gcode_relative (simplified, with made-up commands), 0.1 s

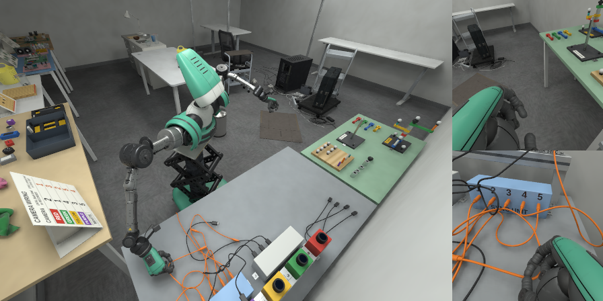R 256 -689 813, 32 38 -87, 76 -65 0, 0, tips 17 38 107, 19 51 108, 7 45 62, -10 43 56, -22 42 51. L 440 470 990, 44 -20 -88, -42 -91 0, 14, tips 17 -27 107, 17 -68 108, 6 -43 74, -10 -40 66, -21 -39 59. Base. Camera 560 -865 1748, -26 69 -68, 93 38 2

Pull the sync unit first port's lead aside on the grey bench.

T1 G91 G1 X-10.2 Y-9.7 Z-2.6 A-0.2 B0.0 C-0.5 S0.0
